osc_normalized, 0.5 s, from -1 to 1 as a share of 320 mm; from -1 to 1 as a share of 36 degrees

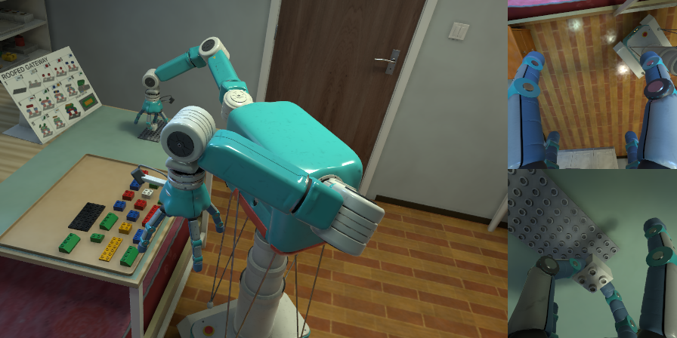R 211 -723 825, 0 1 -100, 62 79 0, 25, tips 0 -19 122, 76 0 122, 0 20 123, -76 0 122. L 451 314 1180, 0 0 -100, 1 -100 0, 126, tips 0 73 123, 73 0 123, 0 -73 123, -73 0 123. Base. Camera 649 817 1702, -45 -70 -55, -88 46 14

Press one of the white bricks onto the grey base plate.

[-0.031, -0.049, -0.064, 0.000, 0.000, 0.000, 0.84, 0.000, 0.000, 0.000, 0.000, 0.000, 0.000, 0.000, 0.000, 0.000, 0.000, 0.000, 0.000, 0.000, 0.000, 0.000, 0.000, 0.000, 0.000, -1.00, 0.000, 0.000, 0.000, 0.000, 0.000, 0.000, 0.000, 0.000, 0.000, 0.000, 0.000, 0.000, 0.000, 0.000, 0.000]
